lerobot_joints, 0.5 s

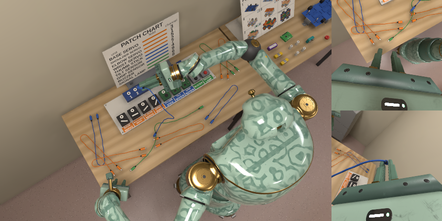R joints 99 4 -75 92 77 -41 -29, 459 235 474, 28 92 -28, 45 13 88, 10. L joints 101 128 -104 118 129 -76 -36, 243 513 181, 38 -32 -87, -65 -76 0, 26. Torso joints 367. Base. Camera 35 424 1412, 29 -21 -93, -55 -83 1
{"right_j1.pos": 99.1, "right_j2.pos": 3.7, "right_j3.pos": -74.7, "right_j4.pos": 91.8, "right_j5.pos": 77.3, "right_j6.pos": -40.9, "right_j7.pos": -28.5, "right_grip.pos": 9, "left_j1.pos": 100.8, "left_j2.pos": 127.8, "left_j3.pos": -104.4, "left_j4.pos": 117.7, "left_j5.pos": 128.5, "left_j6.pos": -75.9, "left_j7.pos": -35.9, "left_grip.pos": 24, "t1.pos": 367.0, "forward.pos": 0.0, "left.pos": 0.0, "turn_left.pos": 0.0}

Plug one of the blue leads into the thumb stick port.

{"right_j1.pos": 99.1, "right_j2.pos": 3.7, "right_j3.pos": -74.7, "right_j4.pos": 91.8, "right_j5.pos": 77.3, "right_j6.pos": -40.9, "right_j7.pos": -28.5, "right_grip.pos": 0, "left_j1.pos": 100.8, "left_j2.pos": 127.8, "left_j3.pos": -104.4, "left_j4.pos": 117.7, "left_j5.pos": 128.5, "left_j6.pos": -75.9, "left_j7.pos": -35.9, "left_grip.pos": 24, "t1.pos": 367.0, "forward.pos": 0.0, "left.pos": 0.0, "turn_left.pos": 0.0}
